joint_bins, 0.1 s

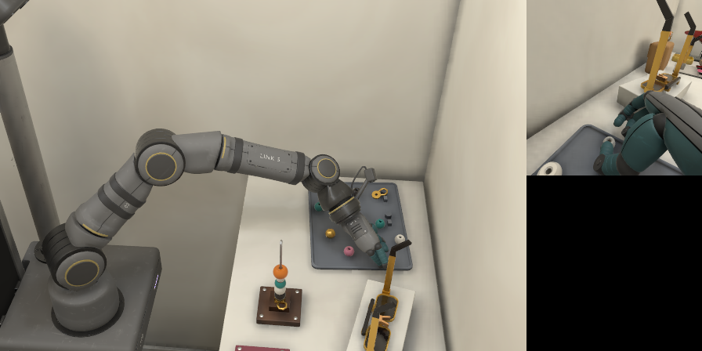R joints -32 40 -23 72 -44 49 135, 671 57 841, 63 5 -78, 16 -99 7, 15, tips 14 20 91, 14 59 92, 5 36 62. Torso joints 342. Base. Camera 489 -868 1824, -6 76 -65, 100 7 0

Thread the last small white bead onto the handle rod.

128 129 128 129 128 127 128 48 128 128 128 128 128 128 128 128 128 128 128 128 128
